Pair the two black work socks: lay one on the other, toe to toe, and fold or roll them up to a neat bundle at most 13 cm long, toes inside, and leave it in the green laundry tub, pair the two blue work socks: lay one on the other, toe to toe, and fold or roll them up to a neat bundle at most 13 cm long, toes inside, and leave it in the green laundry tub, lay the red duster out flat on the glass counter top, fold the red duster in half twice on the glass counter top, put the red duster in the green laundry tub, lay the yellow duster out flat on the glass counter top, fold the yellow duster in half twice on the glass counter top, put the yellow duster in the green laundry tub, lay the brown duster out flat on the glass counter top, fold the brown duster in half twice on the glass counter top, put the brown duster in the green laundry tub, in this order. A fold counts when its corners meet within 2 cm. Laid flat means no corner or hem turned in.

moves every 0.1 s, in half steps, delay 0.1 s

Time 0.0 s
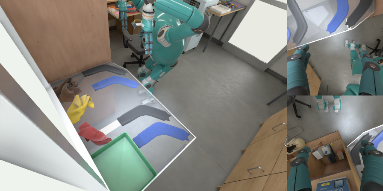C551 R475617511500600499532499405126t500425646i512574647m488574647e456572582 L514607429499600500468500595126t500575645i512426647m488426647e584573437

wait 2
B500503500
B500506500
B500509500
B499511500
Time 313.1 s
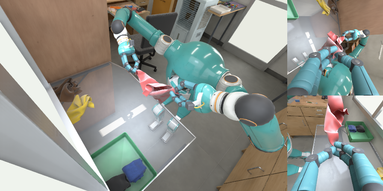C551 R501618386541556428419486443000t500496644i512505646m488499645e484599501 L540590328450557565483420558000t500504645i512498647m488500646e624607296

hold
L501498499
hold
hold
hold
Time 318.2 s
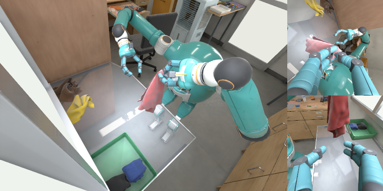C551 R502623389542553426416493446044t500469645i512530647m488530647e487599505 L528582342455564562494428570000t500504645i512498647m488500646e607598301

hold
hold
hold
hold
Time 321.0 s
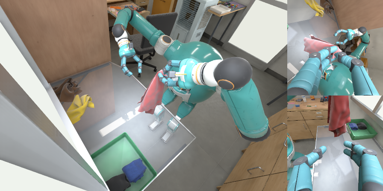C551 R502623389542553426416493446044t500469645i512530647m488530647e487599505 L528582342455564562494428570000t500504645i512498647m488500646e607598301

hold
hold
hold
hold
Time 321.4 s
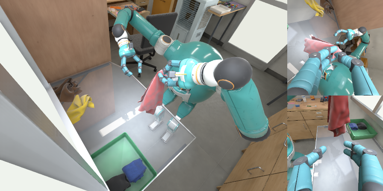C551 R502623389542553426416493446044t500469645i512530647m488530647e487599505 L528582342455564562494428570000t500504645i512498647m488500646e607598301

hold
hold
hold
hold
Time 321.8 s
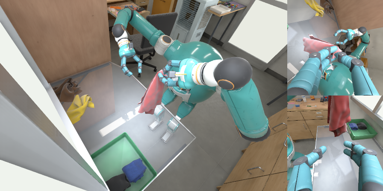C551 R502623389542553426416493446044t500469645i512530647m488530647e487599505 L528582342455564562494428570000t500504645i512498647m488500646e607598301

R501498499t500505500i500495500m500495500 L499500501496508507500
R503498494 L497500503490518516500
R504498493t500505500i500495500m500495500 L497500503487522518500
R504498493t500505499i500496499m500496499 L499500501486522520500
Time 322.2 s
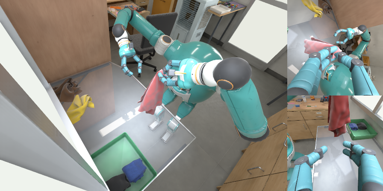C551 R503623388542553426416493446036t500473645i512526647m488526647e486599504 L528582343456564563505432573000t500504645i512498647m488500646e606599302

R504498493t500502500i500499500m500499500 L500500503486520520500
R504498493 L500500503487520518500
R503498494 L500500503487522518500
R503498494 L497500503489522520500
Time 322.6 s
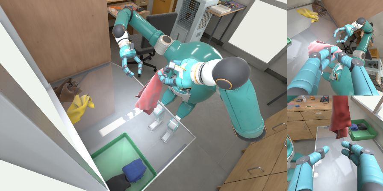C551 R503623387542553426416493446032t500475645i512524646m488524647e485599503 L528582343456564563523440577000t500504645i512498647m488500646e604600302

R504498493 L497500503487520521500
R504498493 L500500503486520520500
R506498494 L500500503487522518500
R504498496 L499500504487522518500
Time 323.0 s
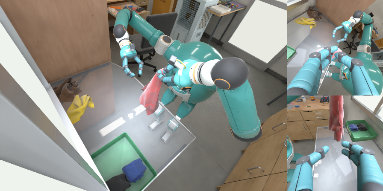C551 R504622385542553426416493446032t500475645i512525646m488524647e484599502 L527583344456564564543453577000t500504645i512499647m488500646e603601302

R503498494 L499500504487520518500
R504498493 L499500504487520518500
R504498493 L499500501487522518500
R503498494 L499500501489522520500
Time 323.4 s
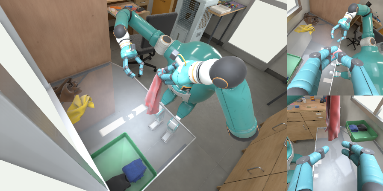C551 R505622384542553426416493446032t500475645i512525646m488524647e484599501 L527583345458564564561467572000t500504645i512499647m488500646e601602303

R503498494 L500500503487520521500
R504498493 L499500504486520520500
R506496494 L499498504487520518500
R506496494 L497500503487522518500
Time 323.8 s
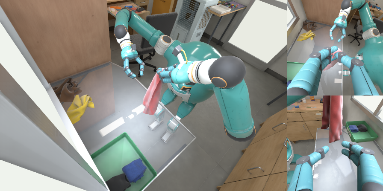C551 R506621383542553426416493446032t500475645i512525646m488524647e483599499 L527582345458564565577486563000t500504645i512499647m488500646e598603303

R504498493 L499500501487522518500
R503498494 L499500501489520517500
R501498496 L500500500493512513500
L501500501
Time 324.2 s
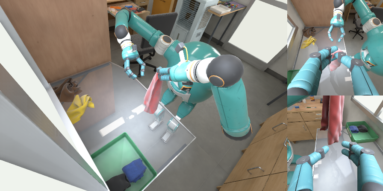C551 R507621381542553426416493446032t500475645i512525646m488524647e482599498 L527582346460564565586501551000t500504645i512499647m488499646e596604304

R500500500
hold
hold
hold
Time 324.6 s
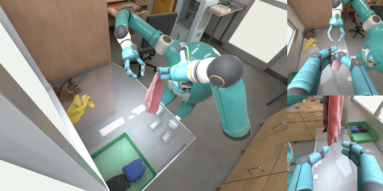C551 R507621381542553426416493446032t500475645i512525646m488524647e482599498 L527582346459564565586503551000t500504645i512499647m488499646e596604304

hold
hold
hold
hold
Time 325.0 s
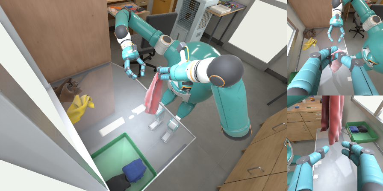C551 R507621381542553426416493446032t500475645i512525646m488524647e482599498 L527582346459564565586503551000t500504645i512499647m488499646e597604304

hold
hold
hold
hold
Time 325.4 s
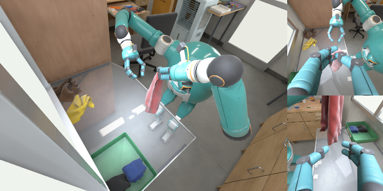C551 R507621381542553426416493446032t500475645i512525646m488524647e482599498 L527582346459564565586503551000t500504645i512499647m488499646e596604304

hold
hold
hold
hold
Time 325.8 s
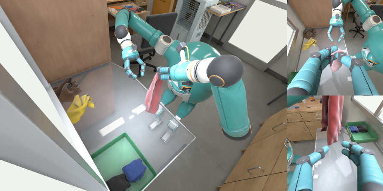C551 R507621381542553426416493446032t500475645i512525646m488524647e482599498 L527582346459564565586503551000t500504645i512499647m488499646e596604304

hold
hold
hold
hold
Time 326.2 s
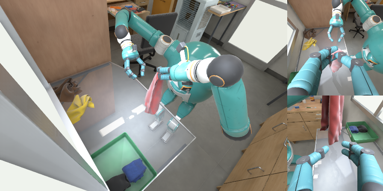C551 R507621381542553426416493446032t500475645i512525646m488524647e482599498 L527582346459564565586503551000t500504645i512499647m488499646e596604304

L500500500500494500500
L500500500500486500500
L501500501500480500500
L501500501500478500500
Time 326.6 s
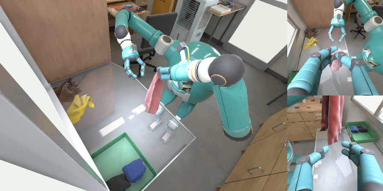C551 R507621381542553426416493446032t500475645i512525646m488524647e482599498 L527582346456564563583503555000t500504645i512499647m488500646e598604303

L503500500500474500500
L503500503500470500500
L503500503500468500500
L503500503500468500500
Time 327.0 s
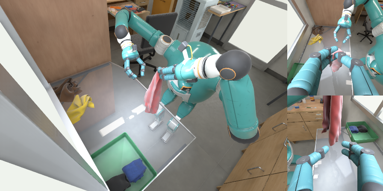C551 R507621381542553426416493446032t500475645i512525646m488524647e482599498 L527582346443564552569503572000t500504645i512499647m488500646e605603301

L501500501500466500500
L501500501500466500500
L501500504500466500500
L501500504500466500500
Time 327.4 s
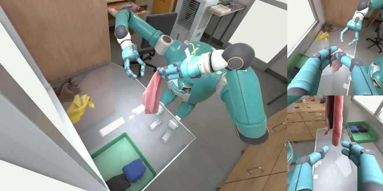C551 R507621381542553426416493446032t500475645i512525646m488524647e482599498 L527582346432564536549503587000t500504645i512499647m488500646e610600300

L501500501500468500500
L501500501500470500500
L500502503500472500500
L500500503500476500500
